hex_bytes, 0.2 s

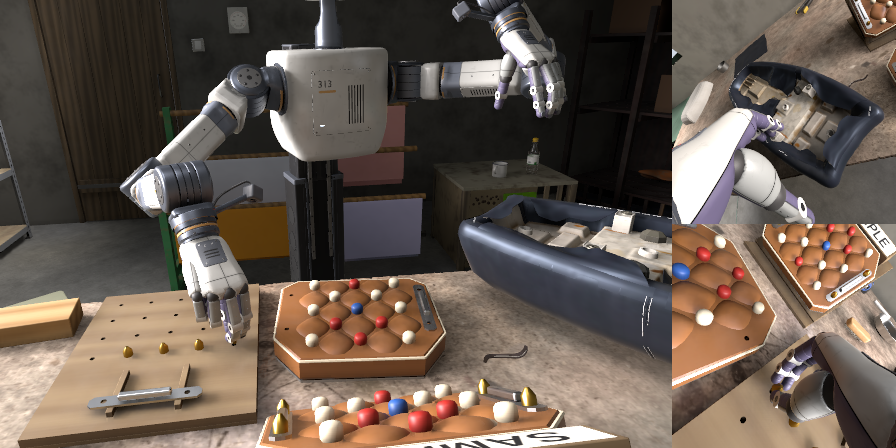R -160 390 592, 0 100 0, 54 0 -84, 5, tips 15 35 124, 24 56 125, 7 56 125, -10 40 61, -21 40 55. L 343 126 912, 0 100 0, -38 0 92, 96, tips 15 12 123, 21 -106 124, 4 -106 125, -13 -107 122, -28 -104 102. Base. Camera 436, -1 36 93, 100 2 0

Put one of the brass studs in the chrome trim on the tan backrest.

8B586B692803803703FFF800800800800800800800800800800800800800800800800800800800800800000800800800800800800800800800800800800800800800800800800
